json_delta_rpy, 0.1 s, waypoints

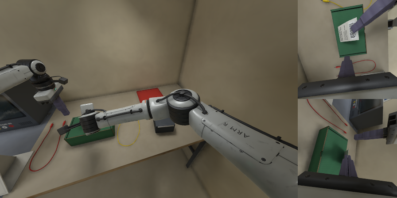R 581 252 159, 70 46 -55, 60 6 80, 0. L 617 368 168, 0 0 -100, -100 -9 0, 0. Base. Camera 155 -16 574, 77 -14 -62, -18 -98 0

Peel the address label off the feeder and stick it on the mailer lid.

{"right": {"position": {"x": -14.5, "y": -1.7, "z": -26.2}, "rotation": {"roll": 0.2, "pitch": 1.1, "yaw": 0.1}, "grip": 0.02}, "left": {"position": {"x": -0.3, "y": 0.0, "z": -0.1}}, "base": {"forward": 0.4, "left": 0.1, "turn_left": 0.0}}
